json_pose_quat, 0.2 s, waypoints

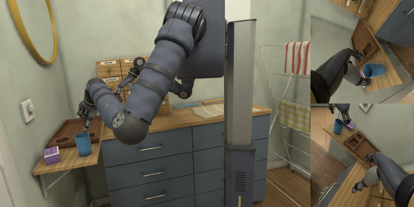R 472 -170 174, 0 0 -100, 82 58 0, 96, tips 15 -12 123, 21 106 124, 4 106 125, -13 107 122, -28 104 102. L 530 147 131, 36 24 -90, -54 84 0, 72, tips 15 -3 124, 24 -90 125, 6 -90 125, -10 -40 66, -22 -39 60. Base. Camera -14 828 419, 29 -92 -25, -96 -28 -9
{"right": {"position": [0.472, -0.170, 0.174], "rotation": [0.000, -0.461, -0.888, 0.001], "gripper": 0.096, "thumb": [0.015, -0.012, 0.123], "index": [0.021, 0.106, 0.124], "middle": [0.004, 0.106, 0.125], "ring": [-0.013, 0.107, 0.122], "little": [-0.028, 0.104, 0.102]}, "left": {"position": [0.530, 0.147, 0.131], "rotation": [0.214, -0.277, 0.935, 0.064], "gripper": 0.072, "thumb": [0.015, -0.003, 0.124], "index": [0.024, -0.090, 0.125], "middle": [0.006, -0.090, 0.125], "ring": [-0.010, -0.040, 0.066], "little": [-0.022, -0.039, 0.060]}, "base": [0.000, 0.000, 0.000]}

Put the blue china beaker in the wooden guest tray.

{"left": {"position": [0.535, 0.151, 0.117], "little": [-0.021, -0.039, 0.060]}}
